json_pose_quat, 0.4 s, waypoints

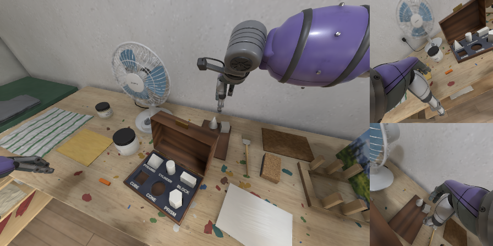R 540 -121 398, -2 0 -100, 98 -19 -2, 49, tips 15 15 125, 24 79 126, 7 79 125, -10 40 66. L 272 389 325, 0 0 -100, -96 29 0, 96, tips 15 12 123, 21 -106 124, 4 -106 125, -13 -107 122. Base. Head 0 43. Camera 141 0 673, 73 0 -68, 0 -100 0
{"right": {"position": [0.540, -0.121, 0.398], "rotation": [0.007, -0.771, -0.636, 0.004], "gripper": 0.049, "thumb": [0.015, 0.015, 0.125], "index": [0.024, 0.079, 0.126], "middle": [0.007, 0.079, 0.125], "ring": [-0.010, 0.040, 0.066]}, "left": {"position": [0.272, 0.389, 0.325], "rotation": [0.001, -0.594, 0.804, -0.001], "gripper": 0.096, "thumb": [0.015, 0.012, 0.123], "index": [0.021, -0.106, 0.124], "middle": [0.004, -0.106, 0.125], "ring": [-0.013, -0.107, 0.122]}, "base": [0.000, 0.000, 0.000], "head": [0.001, 0.752]}

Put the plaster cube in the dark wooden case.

{"right": {"position": [0.625, -0.197, 0.296], "rotation": [0.002, -0.742, -0.670, 0.003], "gripper": 0.050, "index": [0.024, 0.080, 0.126]}, "base": [0.000, 0.000, 0.001]}
